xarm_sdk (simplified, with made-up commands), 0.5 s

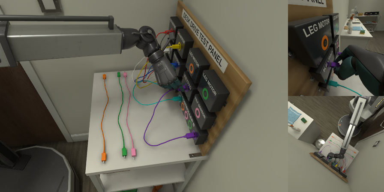R 849 322 187, 63 14 -77, 20 -98 -1, 0, tips 9 41 119, 15 67 123, 7 33 70, -8 29 64, -17 30 56. Base. Camera 758 -192 644, -7 69 -72, 99 13 2
arm.set_servo_cartesian([848.7, 321.7, 187.0, -179.0, -39.9, 10.9])
arm.set_gripper_position(0)
arm.move_thumb(8.6, 41.5, 118.7)
arm.move_index(15.1, 67.0, 122.8)
arm.move_middle(6.8, 32.8, 70.0)
arm.move_ring(-7.7, 29.0, 64.2)
arm.move_little(-17.2, 30.5, 56.4)
base.move(0.0, 0.0, 0.0)

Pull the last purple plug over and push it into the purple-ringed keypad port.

arm.set_servo_cartesian([851.7, 322.8, 185.0, -179.1, -40.1, 11.3])
arm.move_thumb(9.3, 38.1, 117.8)
arm.move_index(15.0, 72.5, 123.0)
arm.move_middle(6.8, 32.8, 69.6)
arm.move_little(-16.7, 30.4, 56.8)
base.move(0.1, 0.0, 0.0)
